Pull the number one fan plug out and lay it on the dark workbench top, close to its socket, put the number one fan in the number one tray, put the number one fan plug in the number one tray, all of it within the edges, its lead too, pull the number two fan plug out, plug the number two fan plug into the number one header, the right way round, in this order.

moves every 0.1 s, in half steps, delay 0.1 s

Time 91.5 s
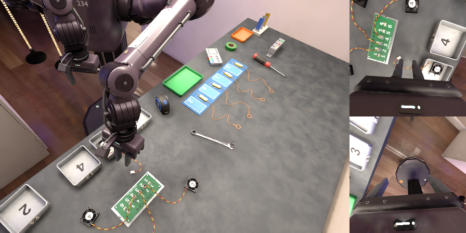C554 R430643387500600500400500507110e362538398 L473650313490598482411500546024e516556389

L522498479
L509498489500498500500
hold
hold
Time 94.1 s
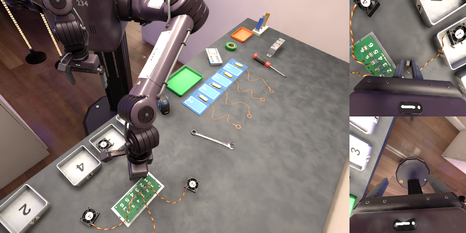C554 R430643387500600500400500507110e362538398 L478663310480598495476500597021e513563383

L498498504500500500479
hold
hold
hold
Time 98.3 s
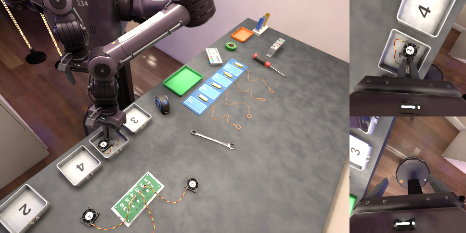C554 R430643387500600500400500507110e362538398 L454662342492598481407500536016e518560387

hold
L499498502
hold
hold
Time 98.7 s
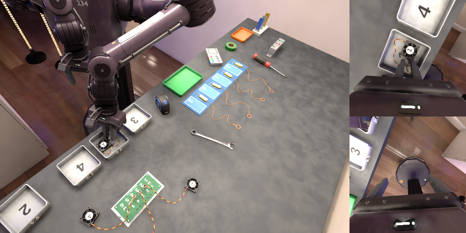C554 R430643388500600500400500507110e362538398 L454662342492598481407500536016e518560387

hold
L499480502497504501500
L500460500495506502500
L505444498492508503500
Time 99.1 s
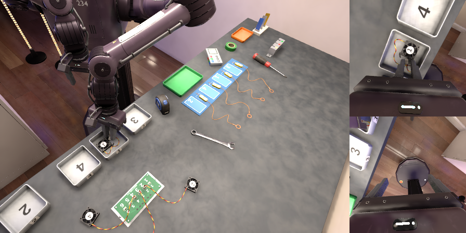C554 R430643387500600500400500507110e362538398 L454660342491598480407500538016e519560388

L513440490490512504516
L534456466489514506500
L553476446488516508500
L564490436488516508500e546532530
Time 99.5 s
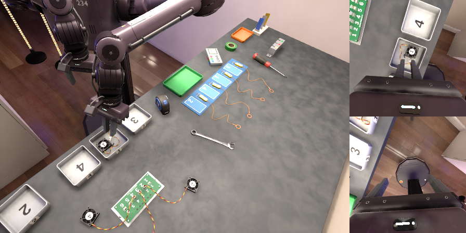C554 R430643388500600500400500507110e362538398 L458649338486595474411499545016e526557396

L567494433488514508500e538534522
L568496435489514506500
L566494435487514505500
L566494435486514507500
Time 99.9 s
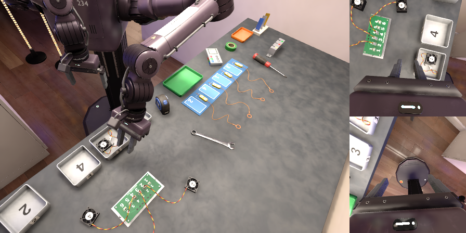C554 R430643387500600500400500507110e362538398 L474648323477592468417498556032e535564402

L564496436488514508500
L559500442491510505500
L551502452492506503500
L534506466
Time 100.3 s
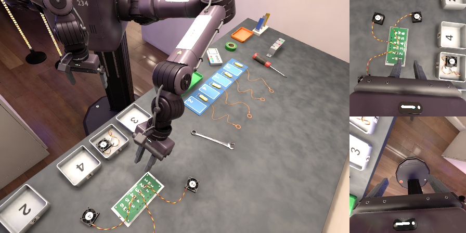C554 R430643388500600500400500507110e362538398 L488647309468587463423499564032e537567403

L519504480
L508502490
L503498499
hold
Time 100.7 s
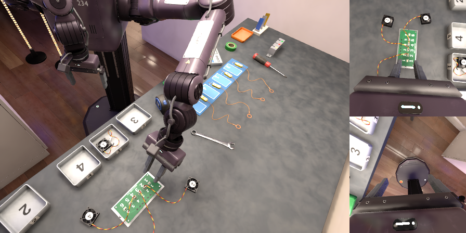C554 R430643388500600500400500507110e362538398 L494649303467587462424500565032e536568401

hold
hold
L491516496500500500489
L485534489e480502474
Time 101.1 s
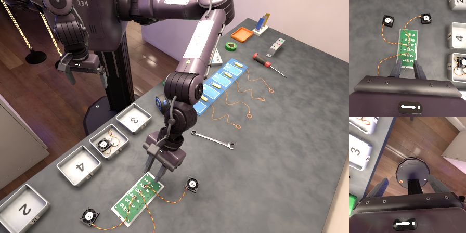C554 R430643388500600500400500507110e362538398 L494649303467586462424500565032e536568401

L486534488e477498473
L488520488e480498476
L487512490e481496479
L487508490e480496481
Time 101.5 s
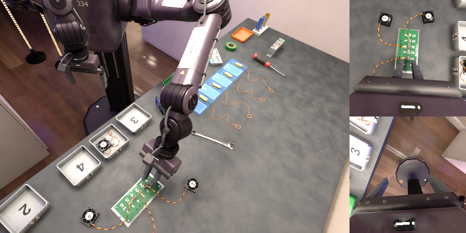C554 R430643387500600500400500507110e362538398 L491656300467587462424500565021e531567396

L489506491
L488504493
L493500497
hold
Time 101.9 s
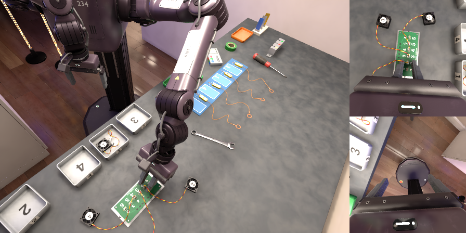C554 R430643388500600500400500507110e362538398 L489658298467587462424500565021e529567394

hold
L499498502500500500479
hold
hold
hold
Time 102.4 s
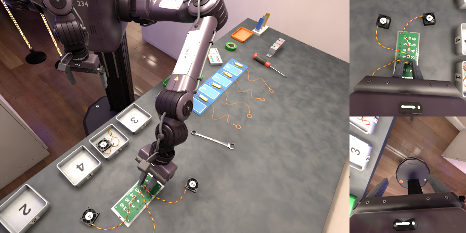C554 R430643388500600500400500507110e362538398 L489658297467587462424500565021e529567393

hold
hold
hold
hold
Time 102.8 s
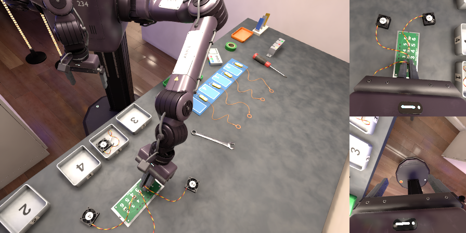C554 R430643388500600500400500507110e362538398 L489658297467587462424499565005e529567393

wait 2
L499488502
L499480502
L498472504498500499500
L501470507
L511482515
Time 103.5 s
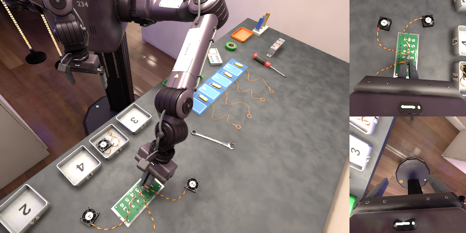C554 R430643387500600500400500507110e362538398 L489654297467586462424500565005e529566394

L515498521
L513506516
L506508511
L501504507
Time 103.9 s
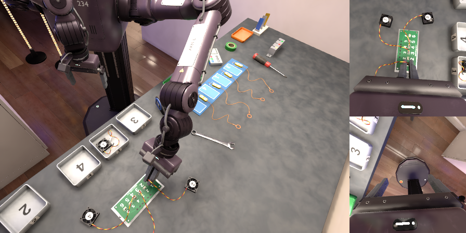C554 R430643387500600500400500507110e362538398 L492654301467587462424500565005e532566398

hold
hold
hold
L499502502
L499508502
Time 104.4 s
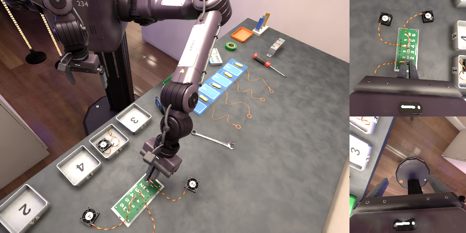C554 R430643388500600500400500507110e362538398 L492655301467587462424500565005e532566398

L499512502
L498512504
L499516502
L499520502
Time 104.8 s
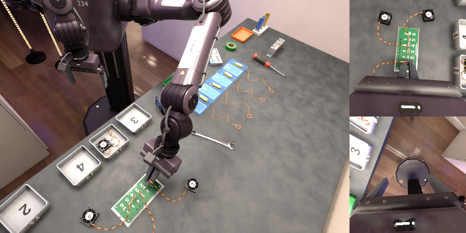C554 R430643388500600500400500507110e362538398 L492656301467586461424500565005e532567397

L499524502
L499526502
hold
hold
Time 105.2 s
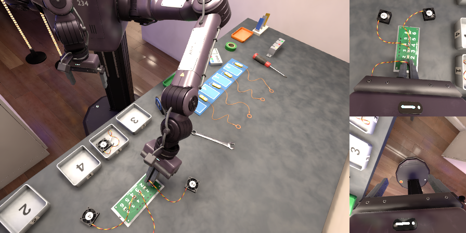C554 R430643388500600500400500507110e362538398 L492658301467586461424500565005e532568397

L499510502
L499502502
L499498502
L499496502
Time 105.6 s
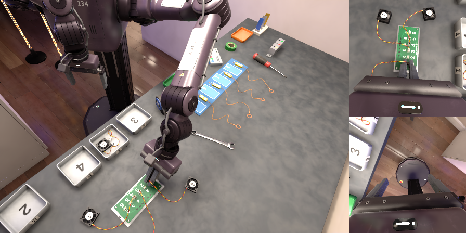C554 R430643387500600500400500507110e362538398 L492658301467587462424500565005e532568397

L499494502
hold
hold
L499496502
L499496502498500499512
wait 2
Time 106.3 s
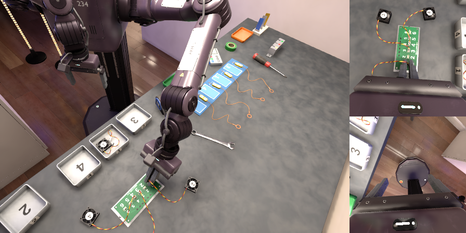C554 R430643388500600500400500507110e362538398 L492658301468587462424500565005e532567397

L499498502500500500500
hold
hold
L498496504
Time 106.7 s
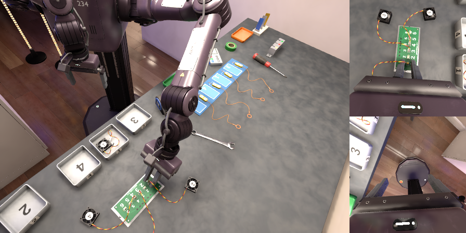C554 R430643388500600500400500507110e362538398 L492658301468586462424500565017e532567397

L504490510
L512482518
L515472521
L514460523500500500513
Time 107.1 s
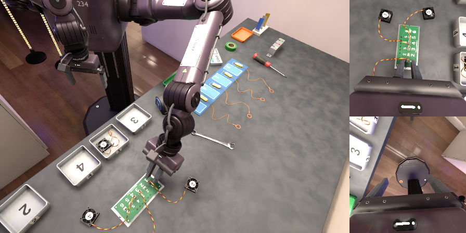C554 R430643387500600500400500507110e362538398 L494655303468586462424500565017e534567399

L518442525
L520428526
L516428524
L511436520
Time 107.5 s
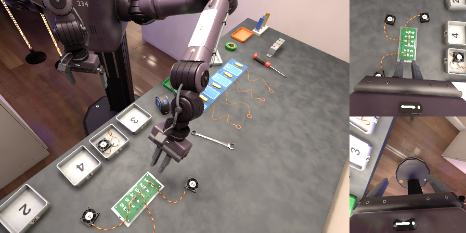C554 R430643388500600500400500507110e362538398 L499640309468586461424500565030e538563409

L508452512
L505470509
L502484505
hold
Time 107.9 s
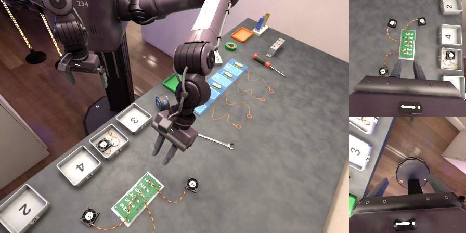C554 R430643387500600500400500507110e362538398 L500633311467586462424500565030e539561412

hold
hold
hold
hold
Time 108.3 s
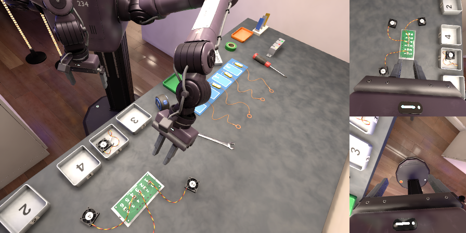C554 R430643388500600500400500507110e362538398 L500633311468587462424500565030e539561412

hold
hold
hold
hold
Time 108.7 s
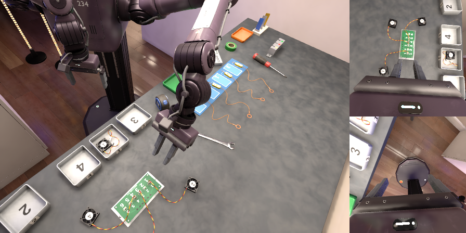C554 R430643388500600500400500507110e362538398 L500633311468587462424500565030e539561412

done
